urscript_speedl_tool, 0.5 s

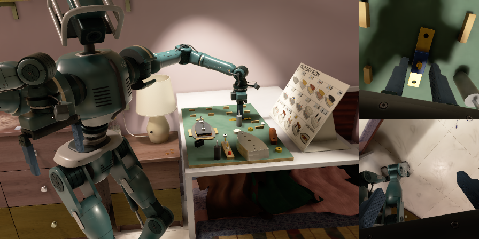R -302 328 616, 0 100 0, -56 0 -83, 110. L 265 558 1398, 0 100 0, -3 0 -100, 33. Base. Camera 603, -2 38 93, 100 6 0

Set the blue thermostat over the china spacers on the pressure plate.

speedl(in_tool([0.000, 0.000, 0.000, 0.00, 0.00, 0.00]), a=5) # right
rq_move(0) # right
speedl(in_tool([0.001, 0.000, 0.029, 0.00, 0.00, 0.00]), a=5) # left
rq_move(179) # left
set_base([0.000, 0.000, 0.000])
